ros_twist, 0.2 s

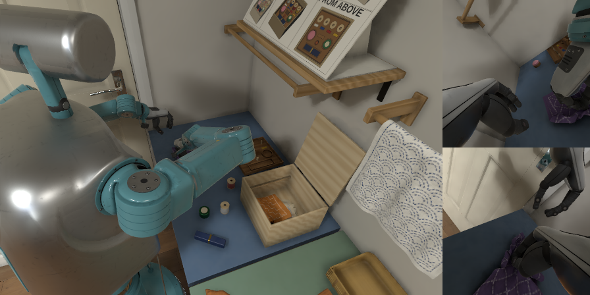R 468 102 13, 0 0 -100, 35 93 0, 0, tips 12 49 119, 17 54 123, 4 53 122. L 492 221 105, 18 -2 -98, -98 6 -18, 28, tips 15 -25 124, 21 -68 125, 4 -68 125. Base. Camera -71 -524 807, 59 46 -67, 62 -78 2

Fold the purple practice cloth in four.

right_twist: {linear: {x: 0.000, y: 0.000, z: 0.000}, angular: {x: 0.00, y: 0.00, z: 0.00}}
right_gripper: {position: 0.000}
right_thumb: {thumb_x: -0.017, thumb_y: -0.128, thumb_z: 0.066}
right_index: {index_x: 0.004, index_y: 0.091, index_z: 0.045}
right_middle: {middle_x: 0.000, middle_y: 0.034, middle_z: 0.025}
left_twist: {linear: {x: 0.000, y: 0.000, z: 0.000}, angular: {x: 0.00, y: 0.00, z: 0.00}}
left_gripper: {position: 0.027}
left_thumb: {thumb_x: 0.000, thumb_y: 0.000, thumb_z: 0.000}
left_index: {index_x: 0.000, index_y: 0.000, index_z: 0.000}
left_middle: {middle_x: 0.000, middle_y: 0.000, middle_z: 0.000}
cmd_vel: {linear: {x: 0.000, y: 0.000}, angular: {z: 0.00}}
